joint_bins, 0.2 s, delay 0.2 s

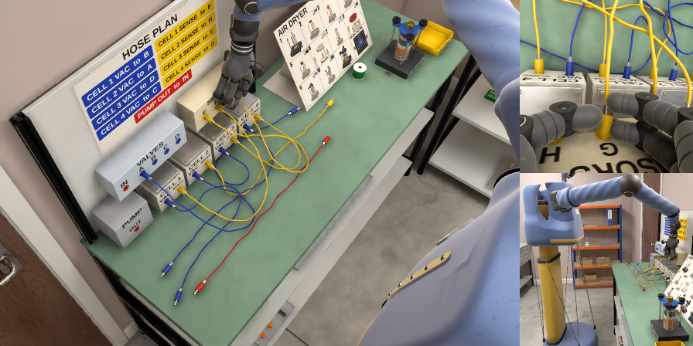R joints 99 34 -119 83 -58 20 43, 879 -213 179, -3 24 -97, -14 96 24, 5, tips 0 -16 158, 15 9 161, -15 14 160. Torso joints 878. Base. Camera 115 464 1319, 39 -40 -83, -72 -70 0

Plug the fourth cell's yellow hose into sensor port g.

131 131 129 134 126 127 130 32 128 126 128 128 130 128 128 129 128 128 128 128 128
